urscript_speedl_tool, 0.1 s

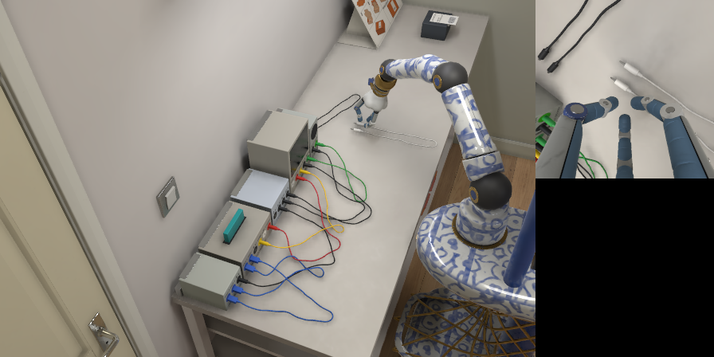R 258 1400 1661, -28 95 10, 88 30 -37, 21, tips 0 -19 147, 16 9 146, -16 9 146. Base. Camera 2287, -6 71 70, 100 8 0

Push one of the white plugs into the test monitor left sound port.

speedl(in_tool([0.009, 0.004, 0.007, 0.00, 0.00, 0.00]), a=5)
rq_move(217)
set_thumb([0.000, 0.000, 0.000])
set_index([0.000, 0.000, 0.000])
set_middle([0.000, 0.000, 0.000])
set_base([0.000, 0.000, 0.00])
